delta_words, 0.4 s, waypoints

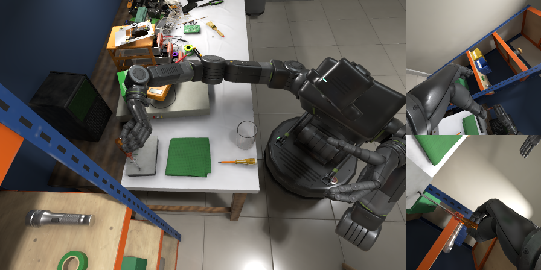R -273 583 315, -56 18 -81, 83 9 -55, 15, tips 15 30 124, 20 59 125, 4 60 124, -12 59 121, -28 57 110. L 252 481 195, -98 -5 22, 22 -8 97, 96, tips 15 12 123, 21 -106 124, 4 -106 125, -13 -107 122, -28 -104 102. Camera 1530, -6 86 51, 100 7 0

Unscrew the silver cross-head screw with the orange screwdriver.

R left 1 near 1 tipaway 1 cw 4 close 14t505543478i499470483m501493497r501495498 L left 1
